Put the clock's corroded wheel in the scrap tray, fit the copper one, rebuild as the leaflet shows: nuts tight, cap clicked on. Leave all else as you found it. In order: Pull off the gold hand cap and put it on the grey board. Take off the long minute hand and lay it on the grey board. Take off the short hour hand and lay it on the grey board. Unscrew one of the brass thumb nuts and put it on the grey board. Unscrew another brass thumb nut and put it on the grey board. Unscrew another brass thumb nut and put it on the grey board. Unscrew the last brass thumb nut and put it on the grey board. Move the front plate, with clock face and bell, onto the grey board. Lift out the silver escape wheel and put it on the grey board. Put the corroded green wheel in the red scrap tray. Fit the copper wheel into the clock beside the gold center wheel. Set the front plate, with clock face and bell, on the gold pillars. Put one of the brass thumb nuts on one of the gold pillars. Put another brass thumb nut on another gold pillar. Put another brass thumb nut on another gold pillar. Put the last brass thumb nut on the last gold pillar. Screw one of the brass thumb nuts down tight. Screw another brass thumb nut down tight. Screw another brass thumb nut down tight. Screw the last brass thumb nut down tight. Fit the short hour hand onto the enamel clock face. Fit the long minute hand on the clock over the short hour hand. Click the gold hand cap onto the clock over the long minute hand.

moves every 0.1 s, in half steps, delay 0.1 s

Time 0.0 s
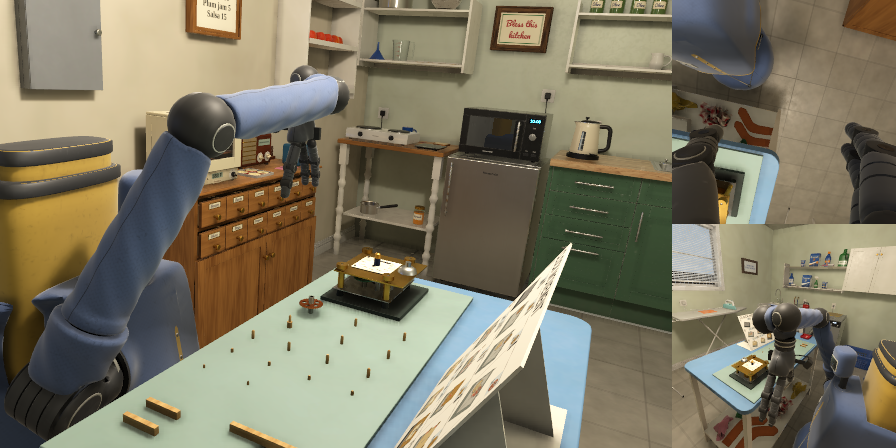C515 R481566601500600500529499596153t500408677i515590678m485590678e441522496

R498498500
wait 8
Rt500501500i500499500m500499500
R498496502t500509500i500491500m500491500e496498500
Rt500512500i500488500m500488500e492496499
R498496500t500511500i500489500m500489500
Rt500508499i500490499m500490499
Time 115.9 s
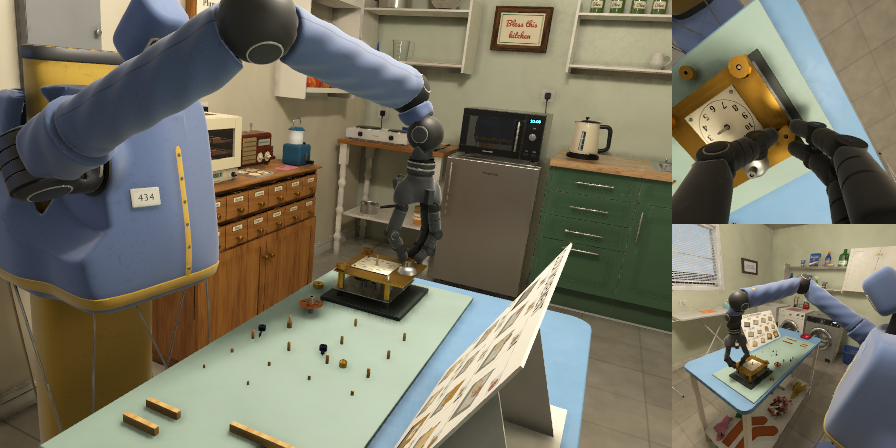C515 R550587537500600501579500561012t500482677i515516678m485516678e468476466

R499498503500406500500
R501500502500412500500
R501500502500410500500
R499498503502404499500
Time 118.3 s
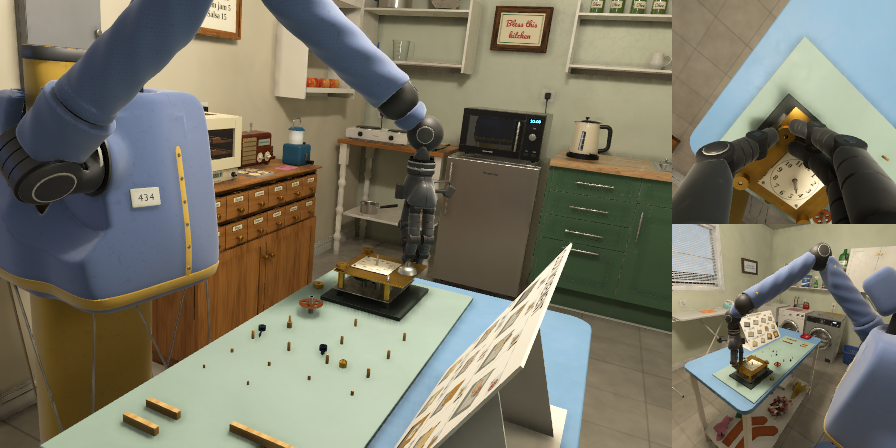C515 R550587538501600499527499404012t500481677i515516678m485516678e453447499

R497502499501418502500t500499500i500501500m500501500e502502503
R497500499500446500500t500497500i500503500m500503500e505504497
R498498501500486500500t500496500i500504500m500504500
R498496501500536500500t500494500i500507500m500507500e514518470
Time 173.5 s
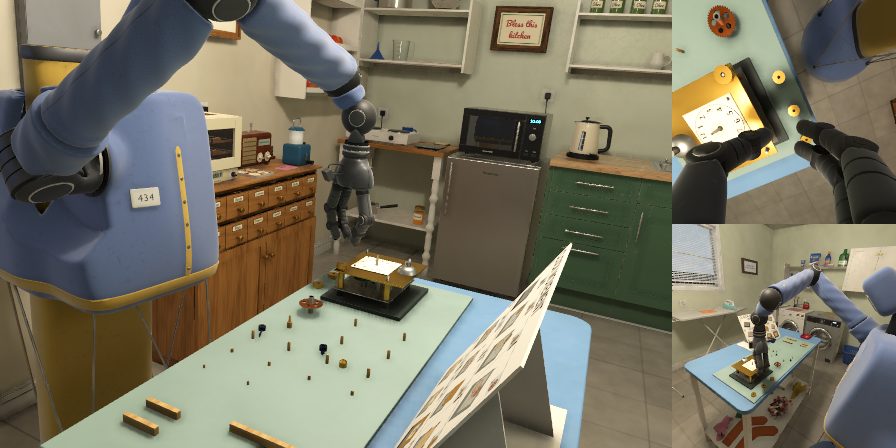C515 R515582547500600501459499591030t500473677i515525678m485525678e456467456

R495492465500598500500e495526458
R494496464498596501500e493524459
R494494464498596501500e493522462
R494496464497596499500e489514467
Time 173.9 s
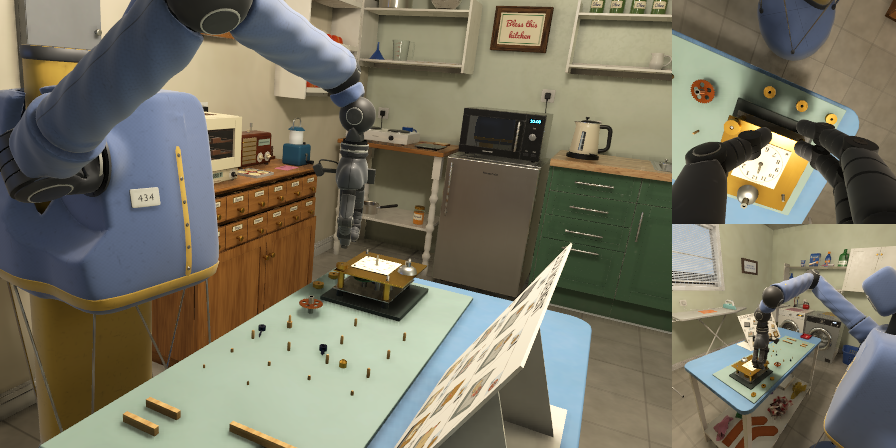C515 R514580538500600501530499595030t500473677i515525678m485525678e454472447

R494496464497594499500e476490477
R495496465500592500500e477492479
R495498465500592500500e482504471
R495502463500588500500e476490480
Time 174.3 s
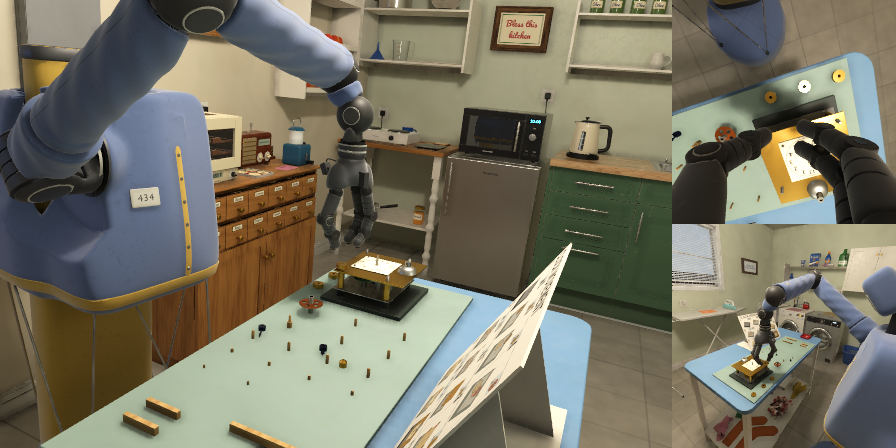C515 R512580530501600501585499553030t500473677i515525678m485525678e449471441

R494500464498578501500e475488483
R494498468498564501500e482504476
R496500474500542500500e486508478
R498500482500524500500e485492491
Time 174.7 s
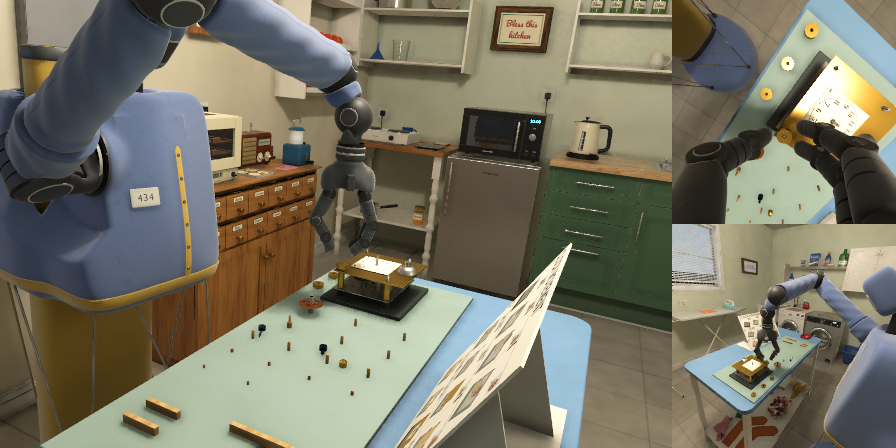C515 R511580522500600500600500502030t500473677i515525678m485525678e445470437

R497498492e490490499
hold
R499498503500500500500
hold
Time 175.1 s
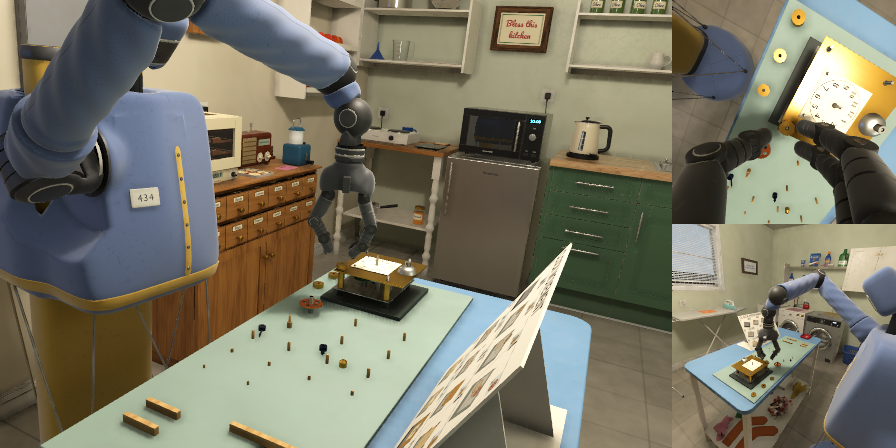C515 R511580520500600500600500495030t500473677i515525678m485525678e443468437

hold
hold
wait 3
R502508503
R505518504497502499500
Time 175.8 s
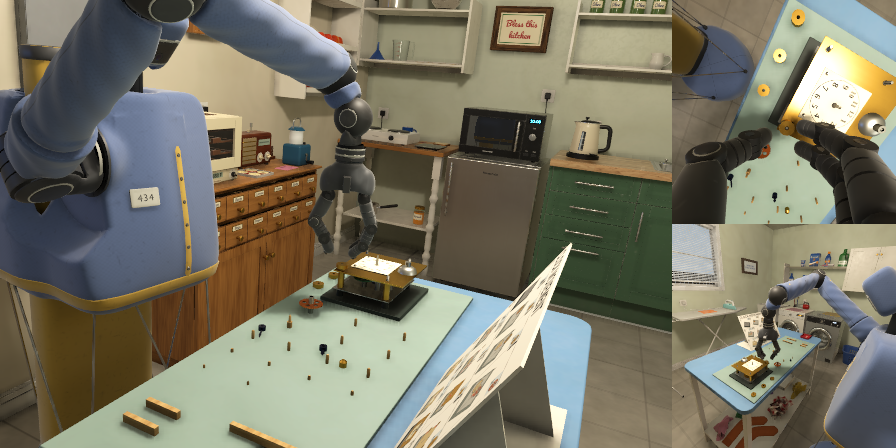C515 R511581520500600500600500494030t500473677i515525678m485525678e443469437

R505524504
R502522503
R499518503
R497514502
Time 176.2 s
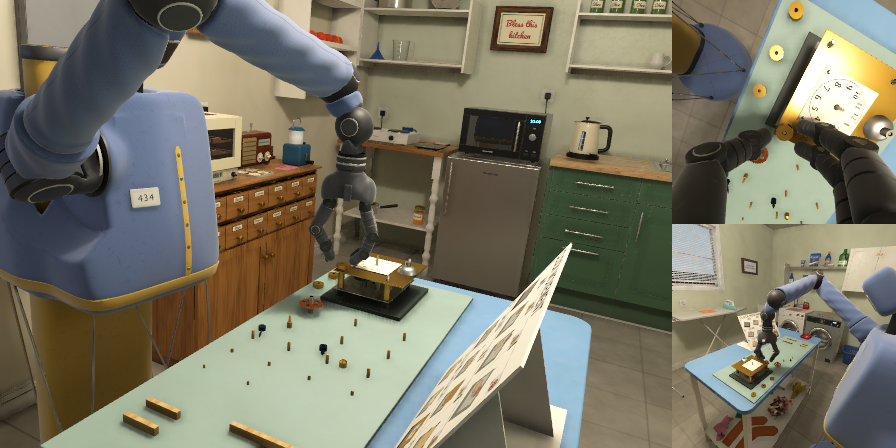C515 R512585520500600499600500493030t500473677i515525678m485525678e446471437

R498508504
hold
hold
Rt500504500i500497501m500496500
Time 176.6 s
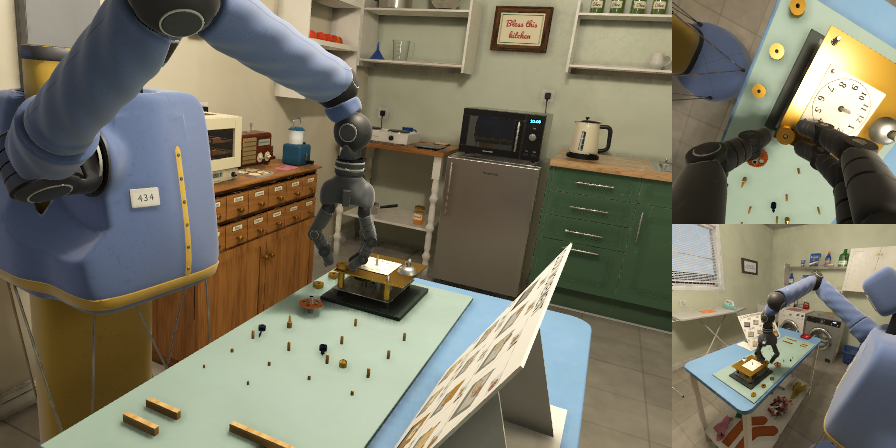C515 R512587520501600499600499494030t500473677i515524678m485525678e447472437

Rt500505500i500496500m500495500
Rt500505500i500496500
Rt500505500i500495500m500495500
Rt500505500i500495500m500495500
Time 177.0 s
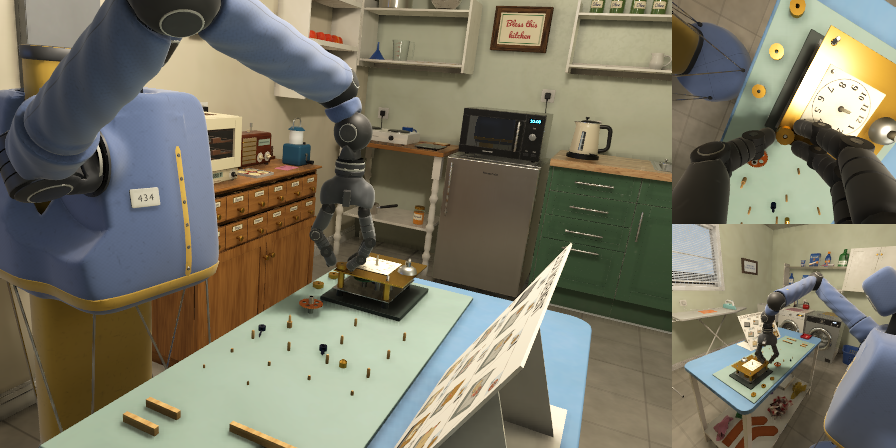C515 R512587520501600499600499494021t500478677i515521678m485521678e447472437

Rt500505500m500495500
Rt500499500i500495500m500495500
Rt500499500i500495500m500501500
Ri500495500m500501499
Rt500503499i500500499m500498499
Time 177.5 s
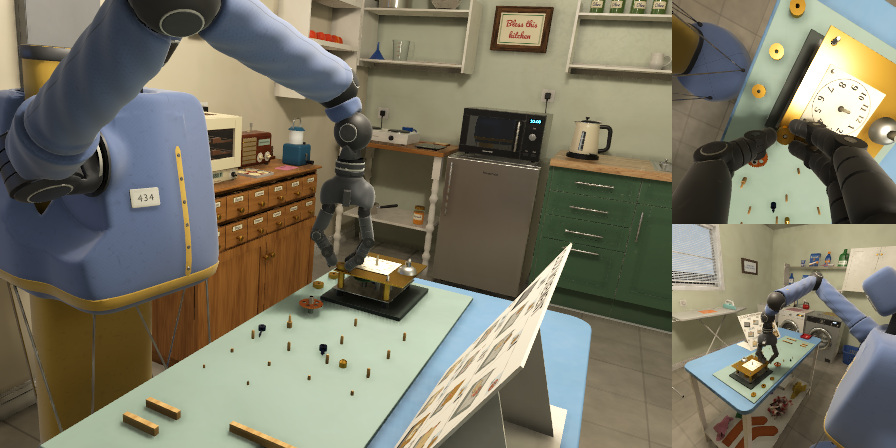C515 R512587520501600499600499494015t500479677i515515679m485518678e447472437

Rt500506498i500498499m500495499
Ri500499499
Ri500497499
Ri500496499m500495499
Rt500505498m500495498
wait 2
R500498500500460500500e494490502
R500498500500420500500
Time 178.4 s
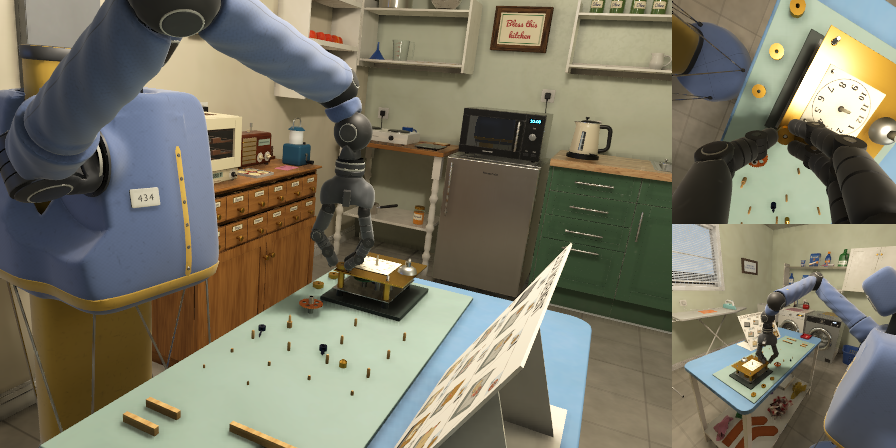C515 R512587520501600500600499505012t500481676i515515678m485516678e446471437

R498498501500404500500t500506498i500496498e489480509
R501500502501402502500t500505499i500497499m500497500
R501500502501404502500e490480511
R501500502500404500500
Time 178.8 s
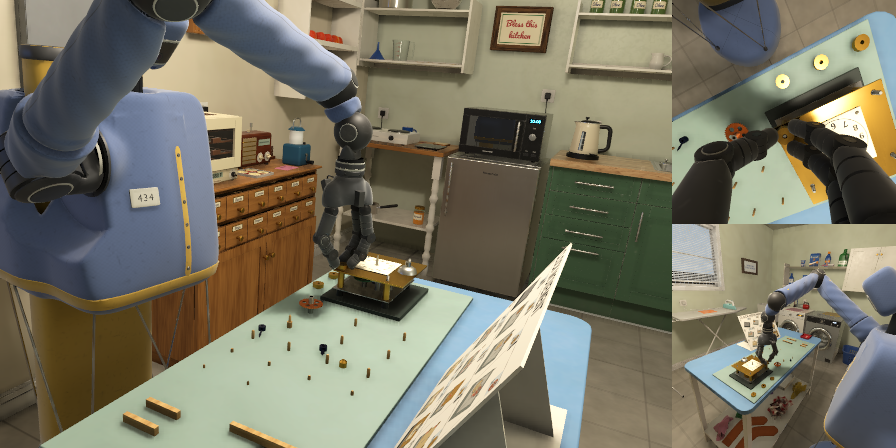C515 R512587520500600500578500563011t500481677i515514678m485515678e444468439

R501500502500404500500m500498499e490480511
R501502502500404500500
R501500502500404500500e491478515
R502500503500404500500
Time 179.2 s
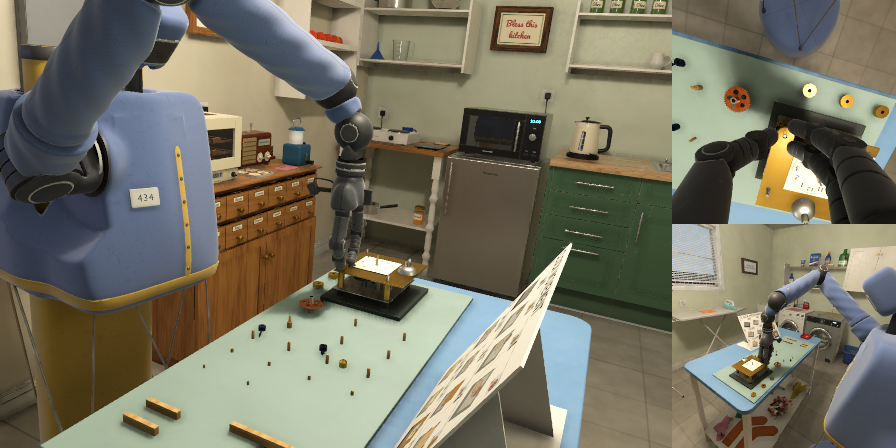C515 R512587519500600500508500600011t500481677i515514678m485515678e442461443

R500502504501404502500e492480517
R502500503503406501500
R500500504502404499500e492478517
R500502504500404500500
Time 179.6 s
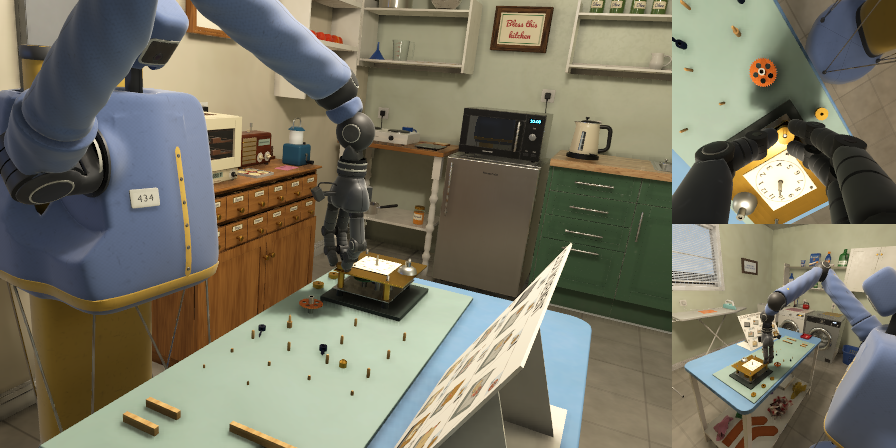C515 R513587519500600501440499580011t500481677i515514678m485515678e439456447

R502502506500402500500e494476528
R502502506502402499500
R499500506502400499500e490478525
R499502506500398500500
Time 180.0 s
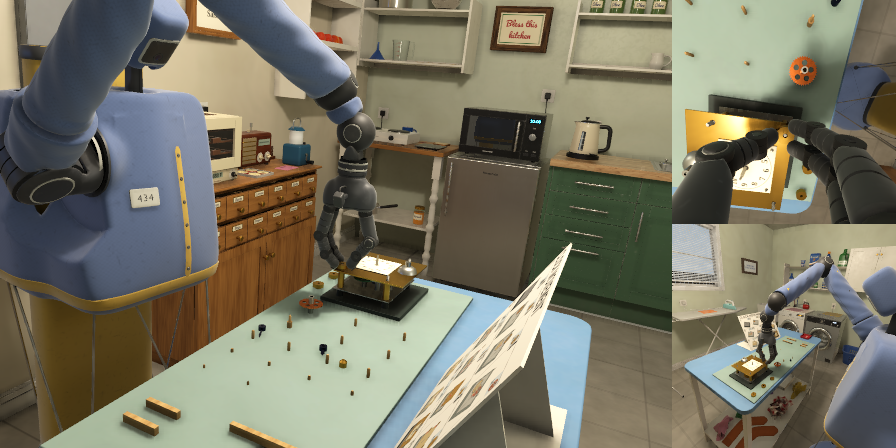C515 R513587520500600501404500528011t500481677i515515678m485515678e438452452

R500502507500400500500e493476530
R499502506501400502500
R497500507501400502500e493478530
R496502505502400499500
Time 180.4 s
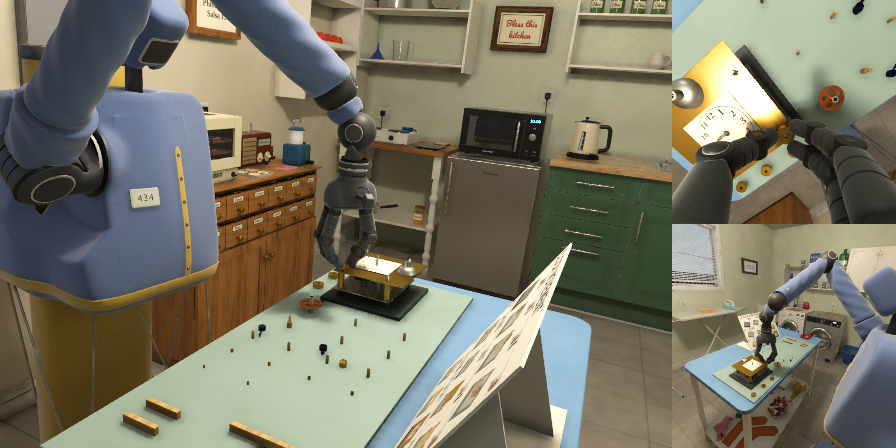C515 R513587520499600500416499446011t500482677i515515678m485515678e435444461

R496502505502400499500e490476532
R496502505501400502500
R496502505501398502500
R496502505500400500500e491480534
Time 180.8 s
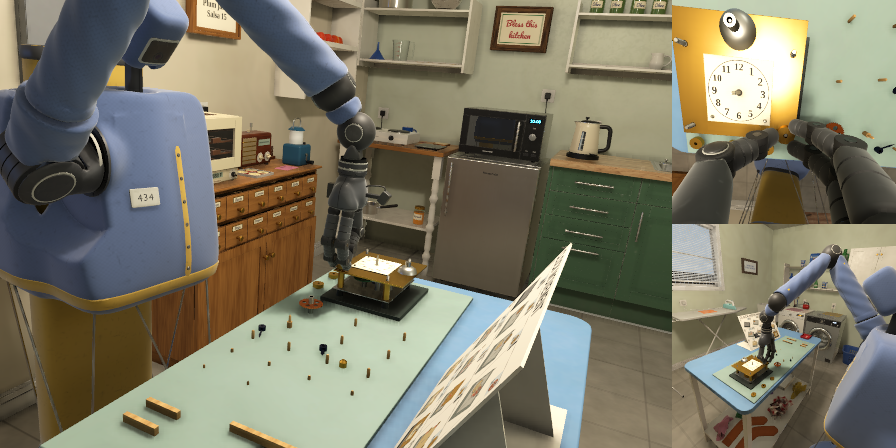C515 R513587520499600499476499403011t500482676i515516678m485516678e433439469

R497502502502402499500e490478540
R497502502501402502500
R497502502501400502500t500503499
R497502502502400499500t500501500i500498500m500499500e492484536
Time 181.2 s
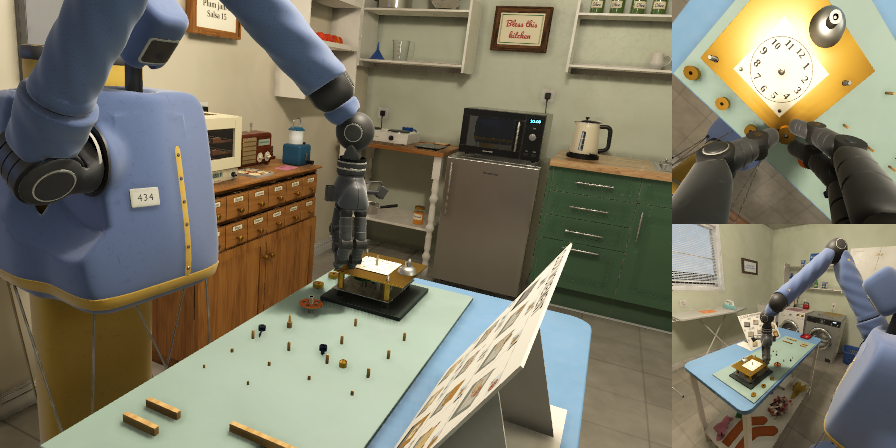C515 R512587520500600499548499412011t500482676i515515678m485516678e430434478

R497502502502400499500t500499500i500501500m500501500
R497502502500428500500t500498500i500502500m500502500
R499500503500476500500t500497500i500503500m500503500
R499498503500528500500t500496500i500504500m500504500e511520458
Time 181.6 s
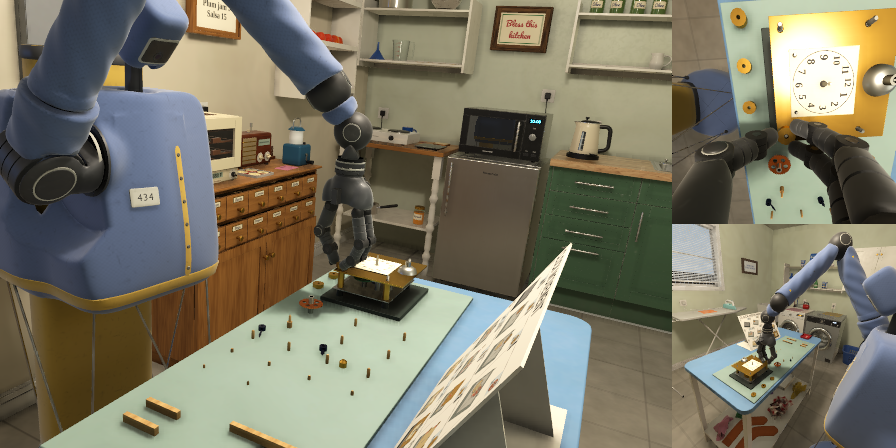C515 R512587520501600499584499446015t500480677i515518678m485517678e428431483

R499496503500572500500t500494500i500508500m500507500e518534432
R501494502500594500500t500496500i500506500m500507500
R502494503498598501500m500505500
R502498506498598501500i500501500m500501501
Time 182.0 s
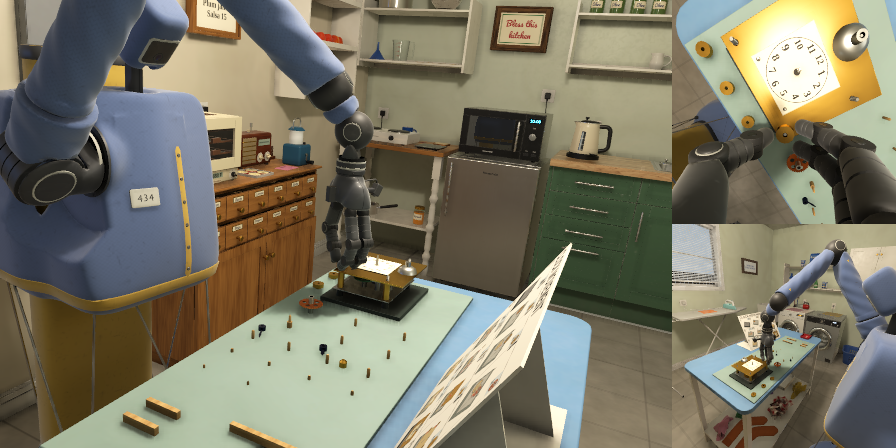C515 R512586520500600500536500407027t500475677i515524678m485524678e431437471

R500498504498598501500e516526466
R501498502497598499500m500499500
R502498503499598498500
R501500502500598500500e515528464
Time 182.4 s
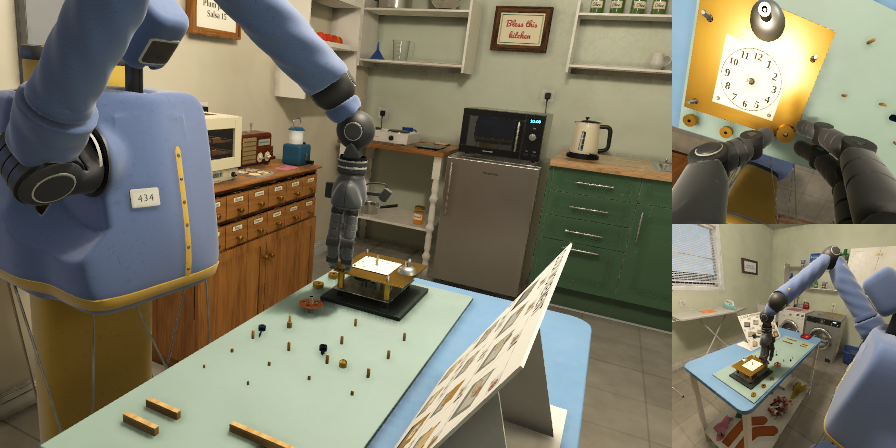C515 R513586520500600500464500407027t500475677i515524678m485524678e434443463

R501498502500598500500
R501498502497598499500
R501498502497600499500e515528472
R499500503498600501500
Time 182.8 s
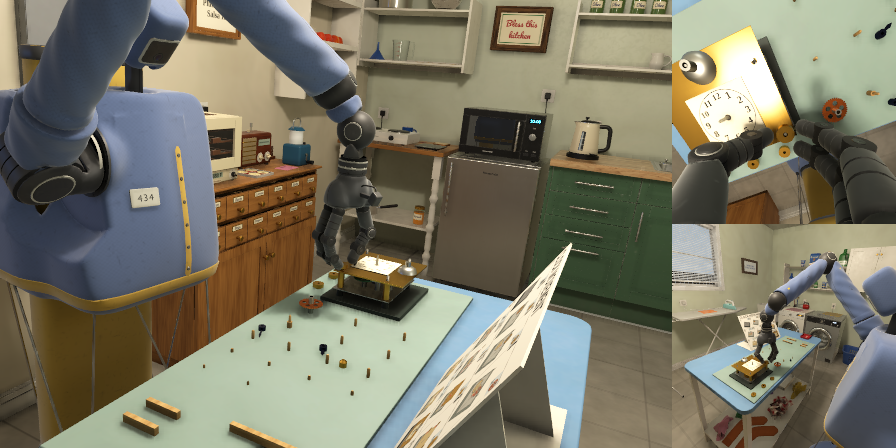C515 R513586520500600500410500456027t500475677i515524678m485524678e436448456

R499498503500600500500e514528470
R498498501500598500500
R500498500498598501500
R498500501498598501500e513530475
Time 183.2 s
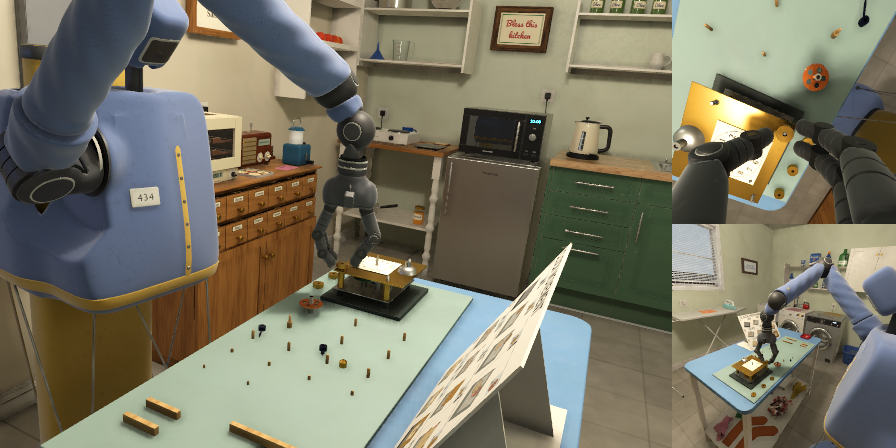C515 R513586520500600501404499529027t500475677i515524678m485524678e439454449

R498500501498598501500
R498498504497600499500e509526477
R498498501497600499500
R498498501500598500500e511526479
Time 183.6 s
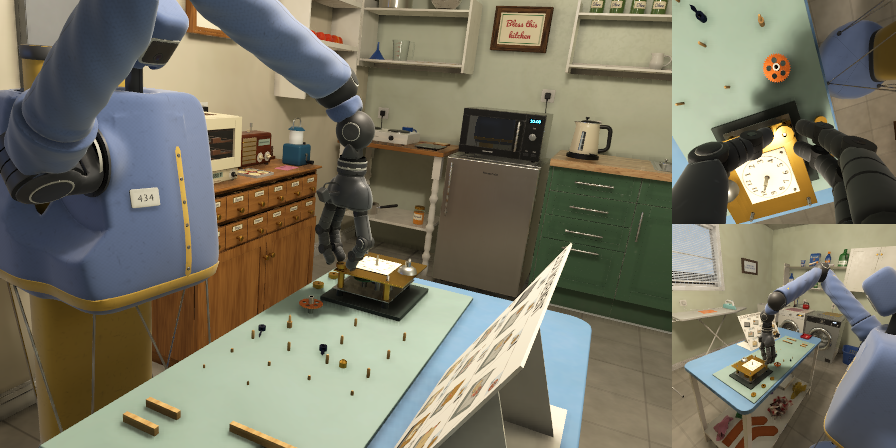C515 R513586520500600500449500586027t500475677i515524678m485524678e441460444

R498498501500598500500
R498498504500596500500
R498500504498592501500e512526485
R499498503498588501500e504506500
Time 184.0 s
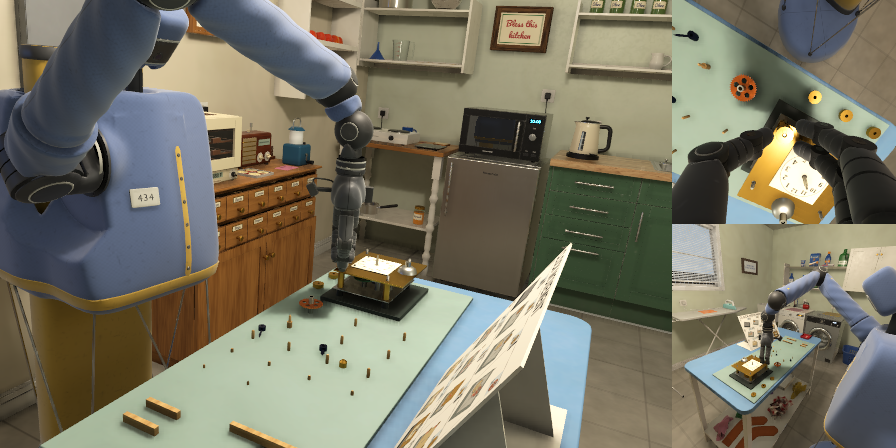C515 R512586520501600501510499599027t500475677i515524678m485524678e442464440

R498498504500590500500e503506498
R498498504499592498500
R499500503499594498500e512524485
R499500503500596500500
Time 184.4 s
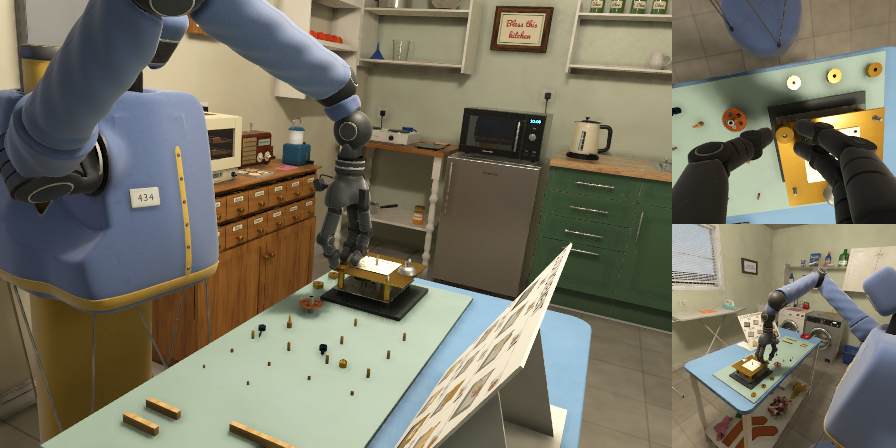C515 R512587520501600500570499571027t500475677i515524678m485524678e443466439

R499502506500596500500t500505500i500494500m500495500e514526489
R499504506498594501500
R500502504498584501500t500505500m500495500
R499500503500546500500t500505500i500494500m500495500
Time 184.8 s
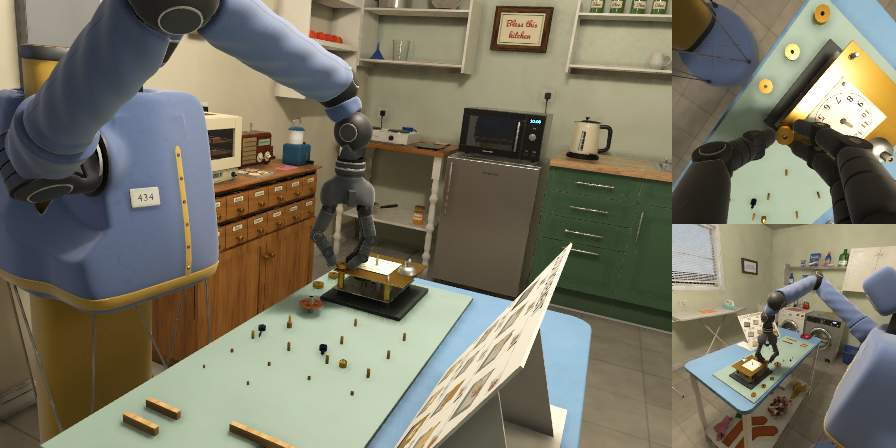C515 R512587520500600500600500508019t500479677i515520678m485520678e446471437

R499498503500514500500t500501500i500494500m500495500
Ri500494500m500495500e498498501
Rt500503499i500499499m500499499
Rt500507498i500498499m500498499
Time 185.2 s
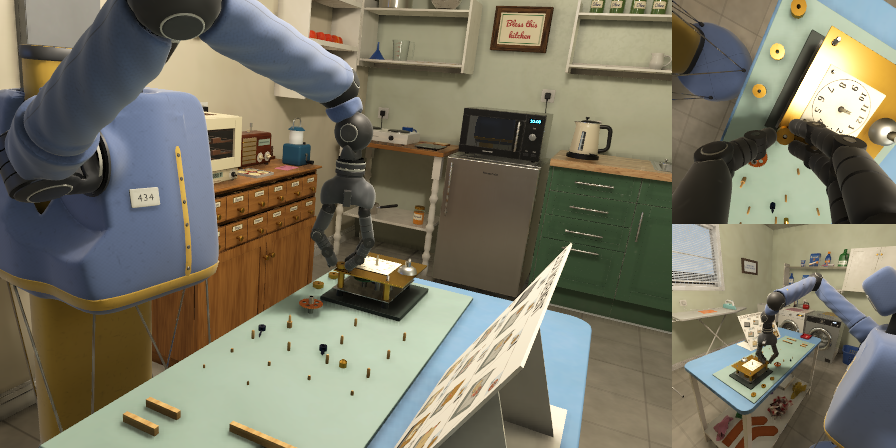C515 R512587520500600500600500495015t500479677i515515679m485517678e447473437

R499500503500488500500t500510497i500496498m500496498
R498500501500452500500i500495498m500494498
R501498502500420500500t500509497i500494498e492484505
R501498502500406500500
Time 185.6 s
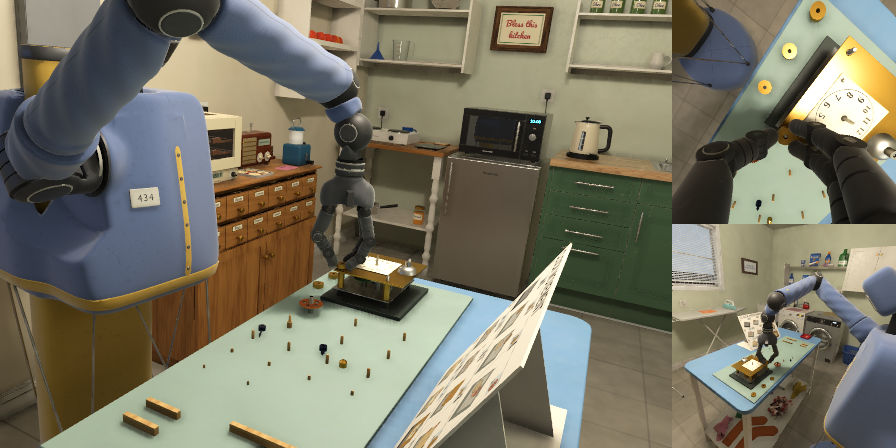C515 R512587520500600500596500527012t500481677i515515678m485516678e446471437

R501500502500404500500i500495498e488478507
R501500502502404499500
R501498502502404499500e489480509
R501500502500404500500
